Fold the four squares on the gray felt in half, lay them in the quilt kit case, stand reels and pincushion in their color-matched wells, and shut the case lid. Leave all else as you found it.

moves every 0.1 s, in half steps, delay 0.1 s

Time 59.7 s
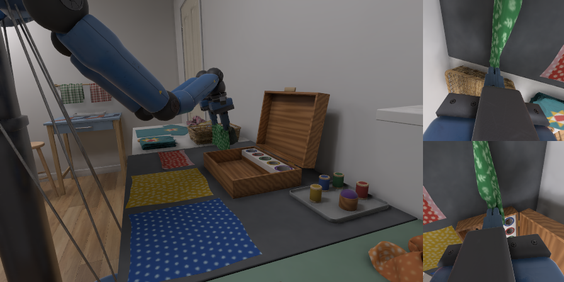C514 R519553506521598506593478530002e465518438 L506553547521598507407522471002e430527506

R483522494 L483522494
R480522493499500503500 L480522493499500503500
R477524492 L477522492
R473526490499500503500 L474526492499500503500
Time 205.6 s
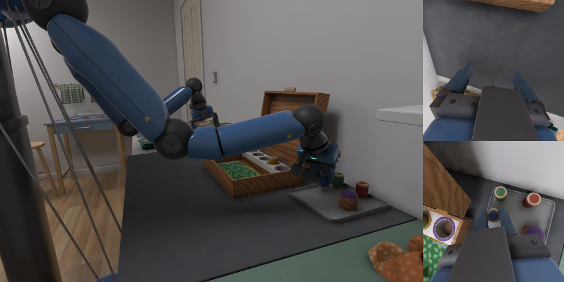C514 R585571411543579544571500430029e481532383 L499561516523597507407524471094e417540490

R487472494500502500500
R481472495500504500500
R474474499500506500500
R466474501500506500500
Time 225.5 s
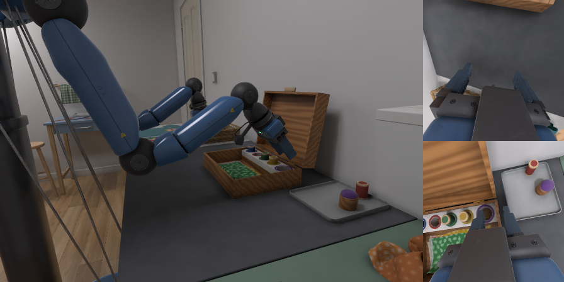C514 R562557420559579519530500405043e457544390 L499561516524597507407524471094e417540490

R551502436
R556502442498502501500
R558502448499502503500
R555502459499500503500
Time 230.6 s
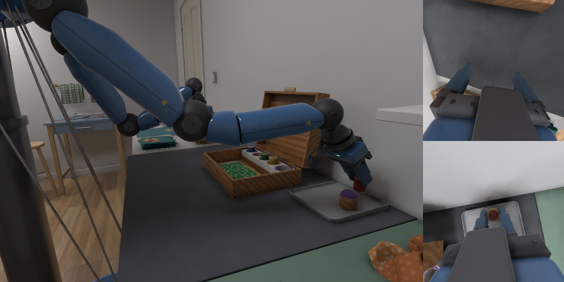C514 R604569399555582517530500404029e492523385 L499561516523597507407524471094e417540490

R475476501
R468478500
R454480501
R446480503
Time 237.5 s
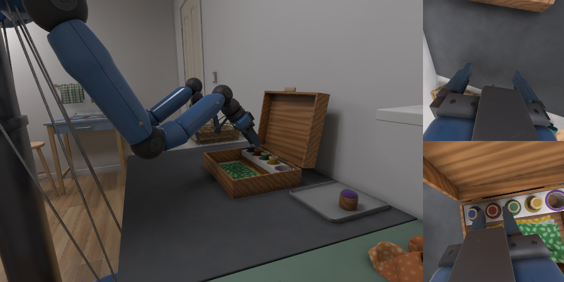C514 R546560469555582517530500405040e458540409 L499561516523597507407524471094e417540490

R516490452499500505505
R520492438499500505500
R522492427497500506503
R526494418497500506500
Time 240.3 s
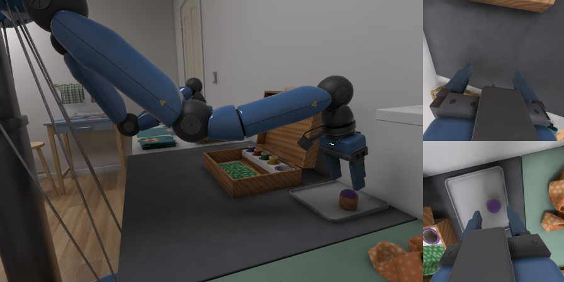C514 R587566386526596508530500405058e493522381 L499561516523597507407524471094e417540490

R505518501500500500497
R506526503500500500497
R508528502
R508528502
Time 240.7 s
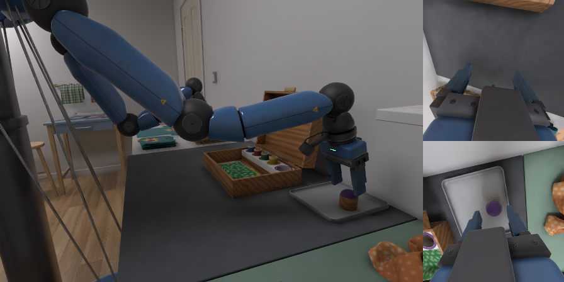C514 R588571386526596508530500405058e493521381 L499561516523597507407524471094e417540490

R506528503
R505524501
R504516500
R503508501
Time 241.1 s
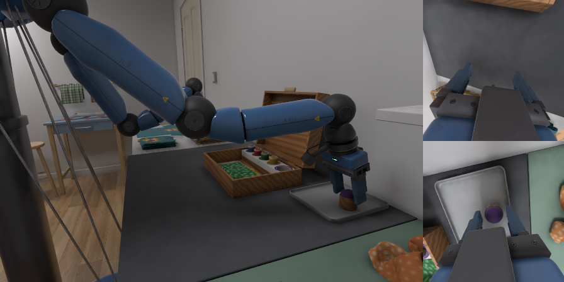C514 R590576386526596508530500405055e494520381 L499561516523597507407524471094e417540490

hold
hold
hold
R497498499500500500497
R498498501500500500497
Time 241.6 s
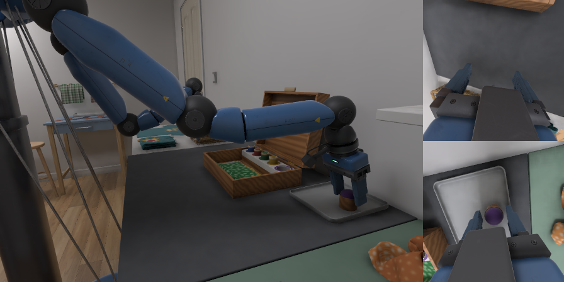C514 R590577387526596508530500405055e495520381 L499561516523597507407524471094e417540490

R500500500
R500500500500500500497
hold
R500498500500500500497
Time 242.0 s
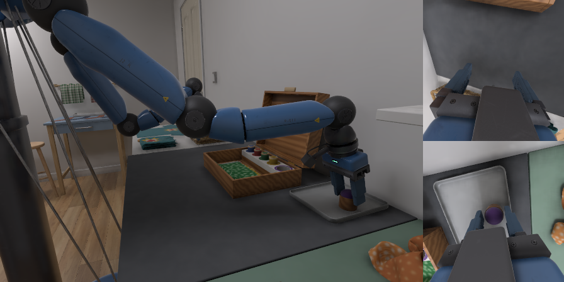C514 R590577387526596508530500405049e495520381 L499561516523597507407524471094e417540490

hold
R500498500500500500497
hold
R500500500500500500497
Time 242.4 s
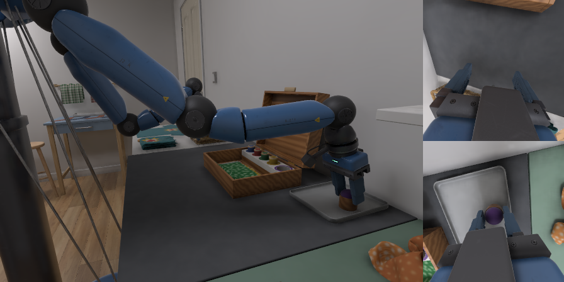C514 R590577387526596508530500405043e495520381 L499561516523597507407524471094e417540490

hold
R499500498500500500497
hold
R500500500500500500497
R500500500500500500497
R500500500500500500497
R500500500500500500497
R498500501500500500497
R498500501500500500497
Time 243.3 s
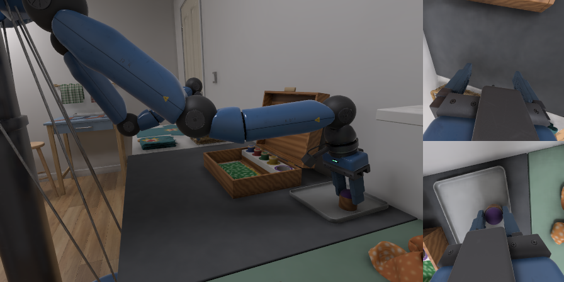C514 R590577386526596508530500405041e495520381 L499561516523597507407524471094e417540490

R500500500500500500497
R498494501500500500497
R497484502500500500497
R495474503
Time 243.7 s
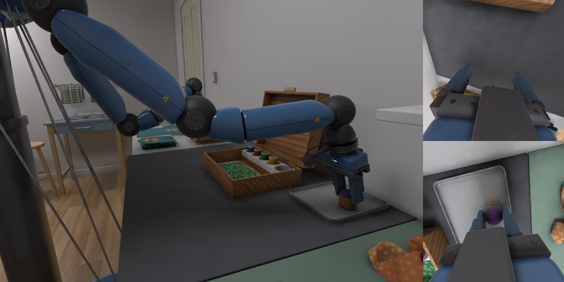C514 R590576387526596508530500405041e494520381 L499561516523597507407524471094e417540490

R490468503
R489466504
R488468507
R484470512
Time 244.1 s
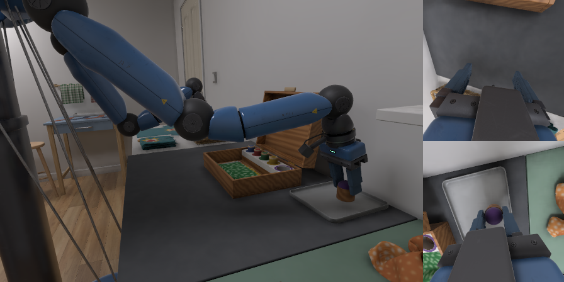C514 R588570387526596508530500405041e493521382 L499561516523597507407524471094e417540490

R476472518
R468474528
R459474537
R455474547
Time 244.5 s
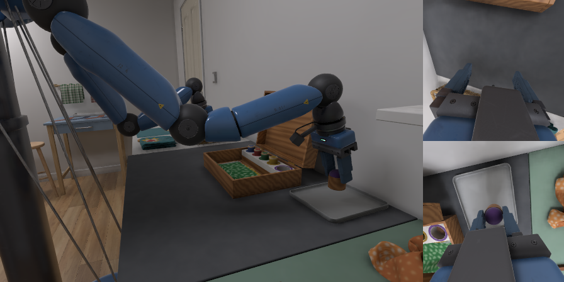C514 R583564392527596508530500405041e489525384 L499561516523597507407524471094e417540490

R454478552
R454484557
R459488556
R466494557
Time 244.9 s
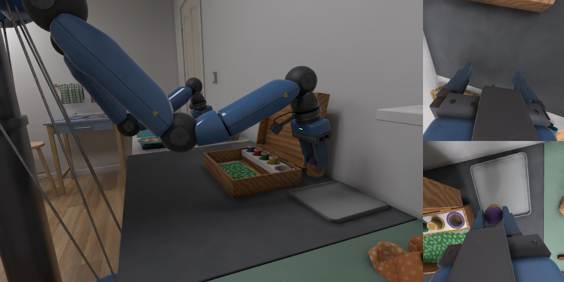C514 R573559403527596508530500405041e483530389 L499561516523597507407524471094e417540490

R470498559
R473500564500500500497
R474502566500500500497
R474502559
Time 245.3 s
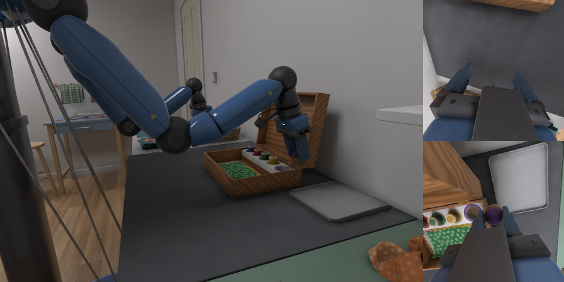C514 R566558416527596508530499405041e479533394 L499561516523597507407524471094e417540490

R480502549501500502497
R488504535
R494508522502500499497
R495512512
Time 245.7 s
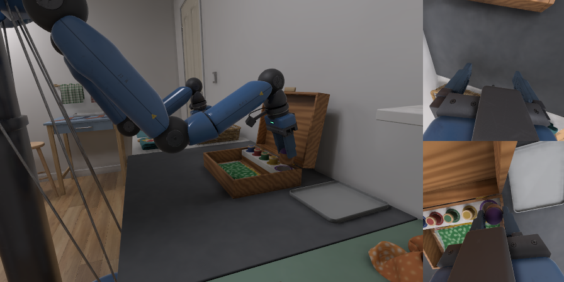C514 R562559428526596508530500405041e477533399 L499561516523597507407524471094e417540490

R496514509
R496516509
R497514506
R498508504
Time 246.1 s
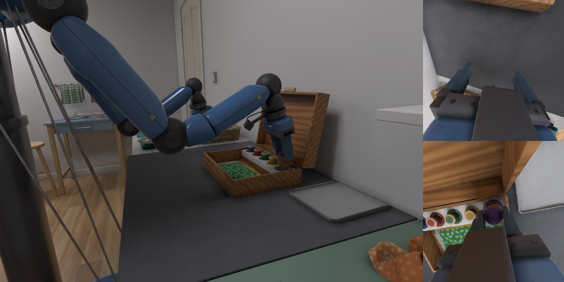C514 R561562430526596508530500405041e475534399 L499561516523597507407524471094e417540490

hold
R500500500
hold
hold
R500502500
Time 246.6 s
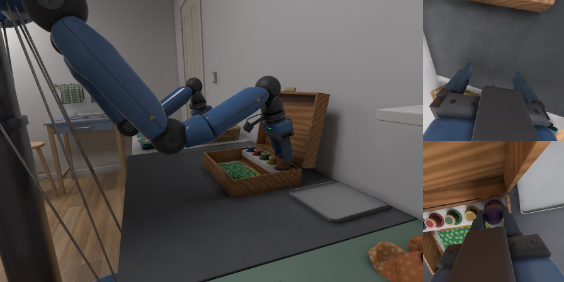C514 R561564431527596508530500405041e475534399 L499561516523597507407524471094e417540490

R500504500
R499506498498500501497
R499508498500500500497
R500508500
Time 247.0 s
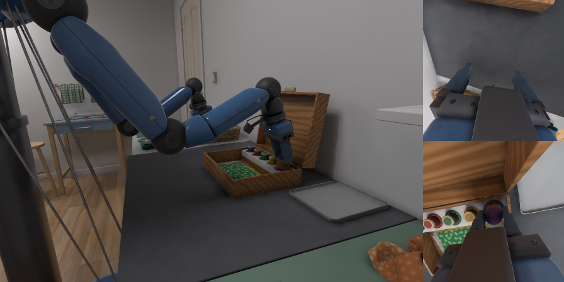C514 R561565431526596508530500405041e475534399 L499561516523597507407524471094e417540490

R500510500500500500497
R500510500
R500508500
R500510500
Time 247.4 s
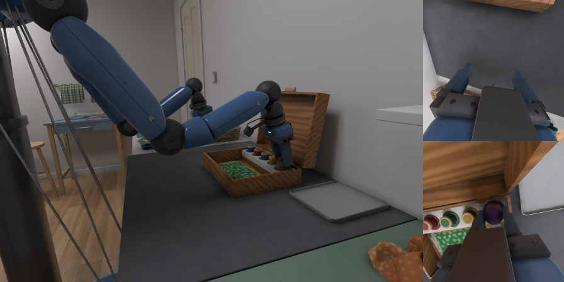C514 R561567431526596508530500405041e474535399 L499561516523597507407524471094e417540490

R500510500
R500510500500500500497
R500508500500500500497
R500506500500500500497
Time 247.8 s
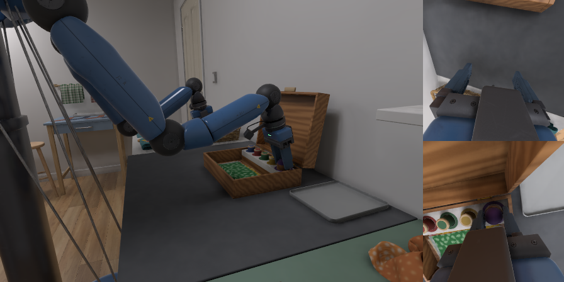C514 R561570431526596508530500405041e474535399 L499561516523597507407524471094e417540490

R500504500
R500502500500500500497
R499500498500500500497
R499500498500500500497
hold
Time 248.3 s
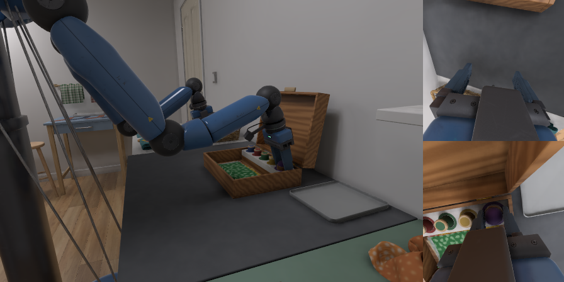C514 R561571430526596508530500405041e474535399 L499561516523597507407524471094e417540490

R498500501500500500505
hold
R499498503
hold
hold
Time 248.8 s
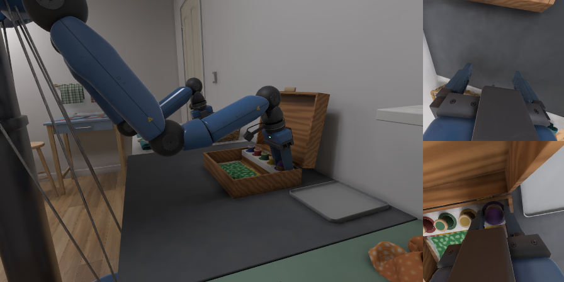C514 R561571431526596508530500405046e473535399 L499561516523597507407524471094e417540490

hold
R499496498 L500496500
R500488500e499490498 L500486500e500488500
R500474500e497474499 L499474498e500474500
R500460500e500462500 L499462498e500462500
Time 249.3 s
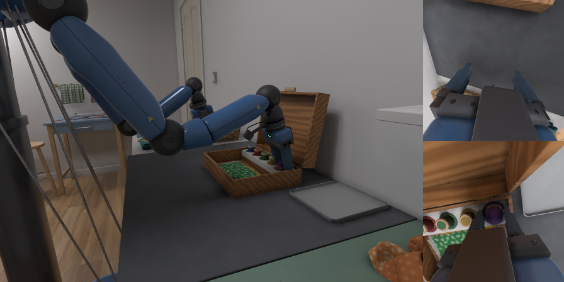C514 R561570431526596508530500405046e474534399 L499560516523597507407524471094e417539490

R499452498e500460500 L497452499e503458501
R499450498e500460500 L498448501e505458501
R500454500e500460500 L500456500e503460501
R501460502e500460500 L500460500e500460500
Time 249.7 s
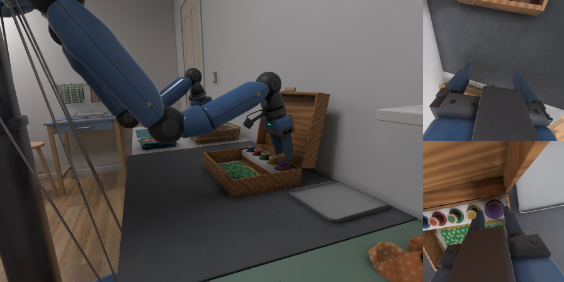C514 R561560431526596508530500405046e474525399 L498550516523597507407525471094e418530490

R500462500e498460501 L500462500e500460500
R500460500e497462499 L500460500e500460500
R500460500e497462499 L500460500e500460500
R498462501e497462499 L500462500e500460500
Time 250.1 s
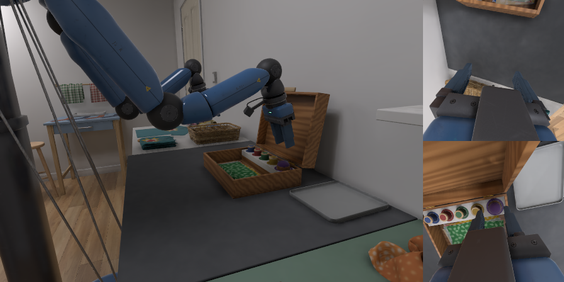C514 R561551431526596508530500405046e474517399 L499541516523597507407524471094e418521490

R498462501e497462499 L500462500e500460500
R500462500e499462498 L500462500e500460500
R500460500e500460500 L500460500e500460500
R499462498e499460498 L499462498e497460499
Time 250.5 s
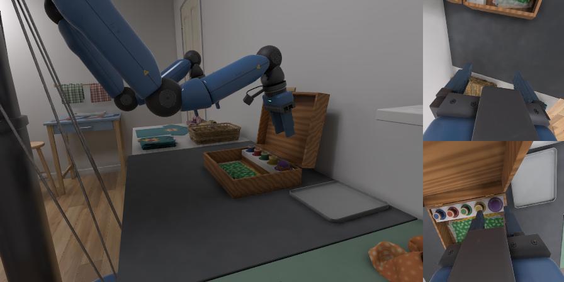C514 R561542431526596508530500405046e474508399 L499532516523597507407524471094e418512490

R499470498e496462498 L499470498e495462499
R500484500e497476499 L498484501e495476499
L498496501
R500500500
